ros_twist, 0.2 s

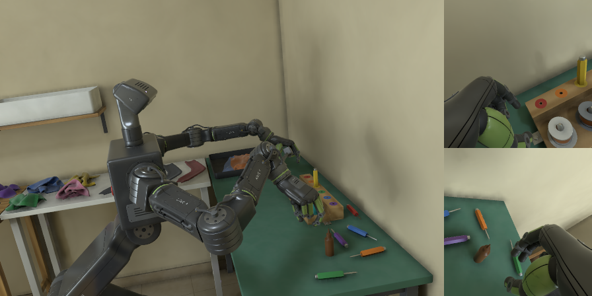R 467 -367 136, 8 0 -100, 60 -80 4, 31, tips 15 23 125, 24 70 126, 6 70 125, -10 40 66, -22 39 60. L 654 174 105, 10 -37 -92, -97 19 -18, 25, tips 15 -19 124, 15 -75 125, 6 -43 74, -10 -40 66, -21 -39 60. Base. Camera 55 -1254 663, 20 94 -29, 96 -24 -12

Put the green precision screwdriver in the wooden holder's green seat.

right_twist: {linear: {x: -0.016, y: -0.105, z: -0.030}, angular: {x: 0.19, y: -0.14, z: -0.65}}
right_gripper: {position: 0.031}
right_thumb: {thumb_x: 0.000, thumb_y: 0.000, thumb_z: 0.000}
right_index: {index_x: 0.000, index_y: 0.000, index_z: 0.000}
right_middle: {middle_x: 0.000, middle_y: 0.000, middle_z: 0.000}
right_ring: {ring_x: 0.000, ring_y: 0.000, ring_z: 0.000}
right_little: {little_x: 0.000, little_y: 0.000, little_z: 0.000}
left_twist: {linear: {x: 0.000, y: 0.000, z: 0.000}, angular: {x: 0.00, y: 0.00, z: 0.00}}
left_gripper: {position: 0.025}
left_thumb: {thumb_x: 0.000, thumb_y: 0.000, thumb_z: 0.000}
left_index: {index_x: 0.000, index_y: 0.000, index_z: 0.000}
left_middle: {middle_x: 0.000, middle_y: 0.000, middle_z: 0.000}
left_ring: {ring_x: 0.000, ring_y: 0.000, ring_z: 0.000}
left_little: {little_x: 0.000, little_y: 0.000, little_z: 0.000}
cmd_vel: {linear: {x: 0.000, y: 0.000}, angular: {z: 0.00}}
